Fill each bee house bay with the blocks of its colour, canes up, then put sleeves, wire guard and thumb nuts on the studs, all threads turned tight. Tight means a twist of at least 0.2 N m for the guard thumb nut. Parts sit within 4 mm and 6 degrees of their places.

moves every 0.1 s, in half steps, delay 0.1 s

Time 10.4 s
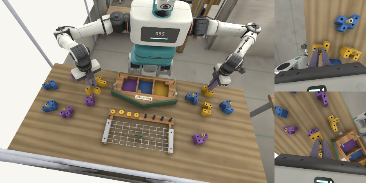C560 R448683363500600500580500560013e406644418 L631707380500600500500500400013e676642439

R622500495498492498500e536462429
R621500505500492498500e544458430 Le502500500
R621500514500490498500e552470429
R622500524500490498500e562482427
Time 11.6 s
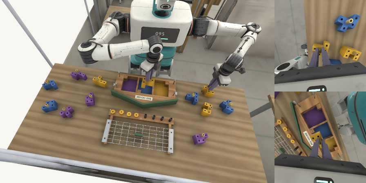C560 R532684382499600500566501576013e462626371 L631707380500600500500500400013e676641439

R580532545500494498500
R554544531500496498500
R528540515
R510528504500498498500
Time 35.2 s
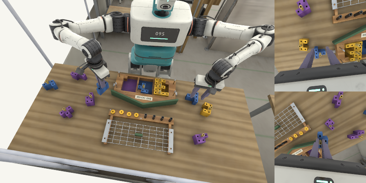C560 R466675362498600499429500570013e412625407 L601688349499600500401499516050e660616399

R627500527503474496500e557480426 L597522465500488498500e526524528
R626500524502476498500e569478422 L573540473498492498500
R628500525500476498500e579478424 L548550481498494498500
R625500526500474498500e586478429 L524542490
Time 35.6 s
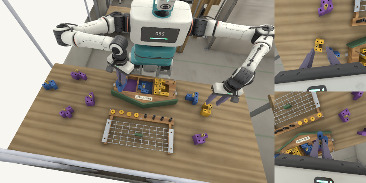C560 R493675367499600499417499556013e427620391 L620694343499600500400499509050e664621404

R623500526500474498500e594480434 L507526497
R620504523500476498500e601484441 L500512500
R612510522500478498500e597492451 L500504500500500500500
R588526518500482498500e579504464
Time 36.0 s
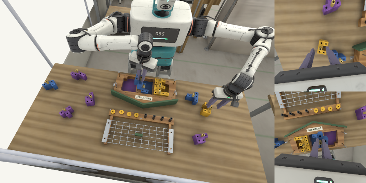C560 R517675372499600499409499541013e443617380 L622699342500600500400500508050e664622403

R563542512500488498500e552514476
R532554505500494498500
R512558502
R504546501500498498500
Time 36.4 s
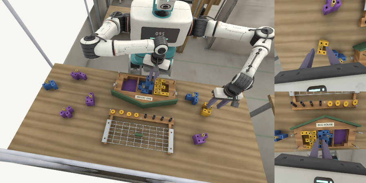C560 R531685375499600499405500532013e456621374 L622699342500600500400500508050e664622403

R500530500
hold
R498504502
hold
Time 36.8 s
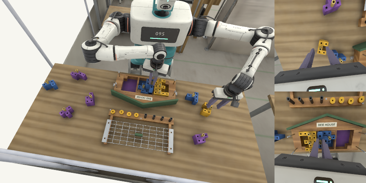C560 R531690375500600500405500531013e456623373 L622699342500600500400500508050e664622403

R500500500
L500502502500500500480
R500500500 L500508502
R500504500500502500500 L500518502
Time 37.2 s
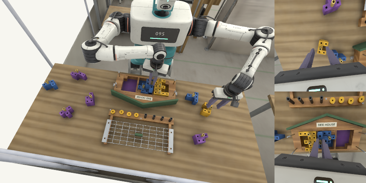C560 R531691375500600500405500531013e456624373 L622700342500600500400500508050e664622403

R500508500 L500526500
R500512500 L500530500
R500516502 L500528500
R498520502 L498520500
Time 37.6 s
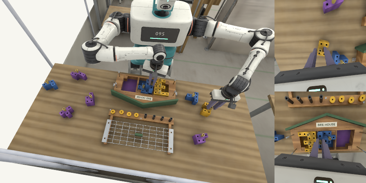C560 R531693376500600500405500532013e456624373 L622705343500600500400500508030e664624403

R498518502 L500510500
R498516500 L500504500
R500508500
hold
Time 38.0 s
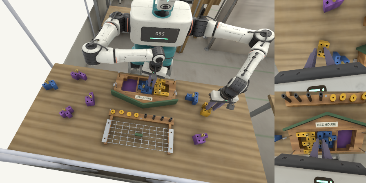C560 R531697376500600500405500532013e456627373 L622707342500600500400500508030e664625402

hold
hold
R500510500 L500500500500500500470
R500522500
R500526500
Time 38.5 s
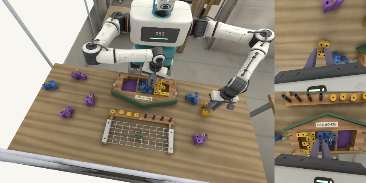C560 R531698376500600500405500532013e456628372 L622707342500600500400500508030e664625402

R500524500
R500520500
R498516498
R498510498
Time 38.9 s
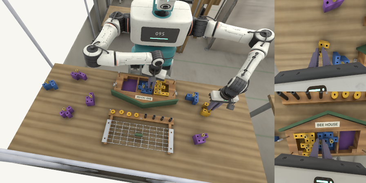C560 R531703376500600500405500532013e456630372 L622707342500600500400500508013e664625402

R500506498
hold
hold
R500502500500500500510
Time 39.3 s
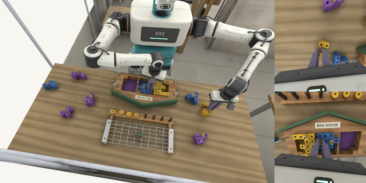C560 R531704375500600500405500532013e456631372 L622707342500600500400500508013e664625402

R500502500500500500508
hold
hold
hold
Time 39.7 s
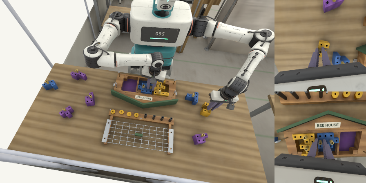C560 R531704375500600500405500532021e456631372 L622707342500600500400500508013e664625402

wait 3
R500484500 L500486500
R498466500 L500468500
R488444498500508500500 L495440503
R474430496500518500529 L485418508500498500500e497468508
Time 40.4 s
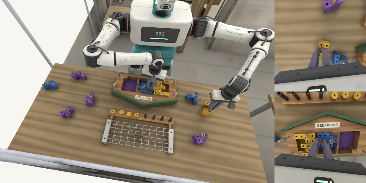C560 R531699375500600500406500533021e455628373 L622703343500600500400500508013e665623403

R447440491500532500500 L465402519500496500500
R423460488500548500500e427472537 L444400532500494500500
R400480482502564500500 L422414544502490500500
R385494481502574500500 L406434554502488500500
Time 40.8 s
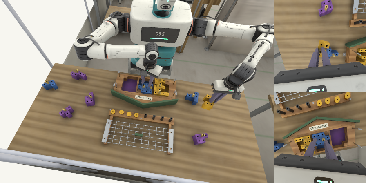C560 R518688373500600499419501559050e439622381 L612682347500600499400500504013e662614403

R378500480500578502500 L397462558502486500500
R378500478500578502500 L395484560502486500500e458458469
R378500478500576502500 L393496558502486502500e453458466
R378500478500576500500 L393500558502486502500e445458463
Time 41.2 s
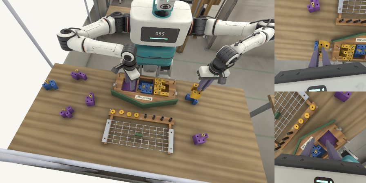C560 R494688369500600500459500591050e423624393 L593675358501600500400501495013e656608399

R380500479500578500500 L393500560502486502500e435458461
R378500478502578502500 L395502558500486502500e429458464
R378500478502578502500 L409506550500488502500e430466468
R382502479500576502500 L427512539502492502500e440476472
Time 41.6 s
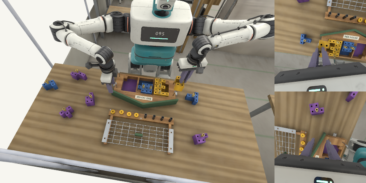C560 R464688364501600500524499597050e407629415 L568675373501600499401501484013e638596389

R389512482500570502500 L451530527502494502500
R402524482500562502500 L471546516
R427540486500546502500 L487556506
R455548491500530502500 L496556501
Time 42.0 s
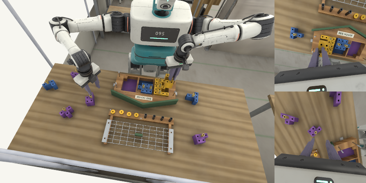C560 R441691360501600500568499573050e404632425 L559682378501600500402500480013e631597384

R476540496500514502500 L500542498
R492526497498504502500 L500526500
R500512500 L500510500
hold
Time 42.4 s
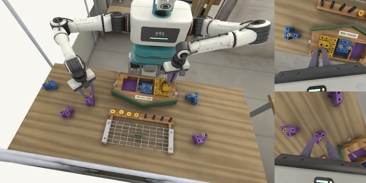C560 R437699359500600500575500566050e403634426 L558690378500600500402500480013e630599382

L500500500
hold
R500502500500500500480
R500508500 L500502500500498500500
R498518500 L500504498
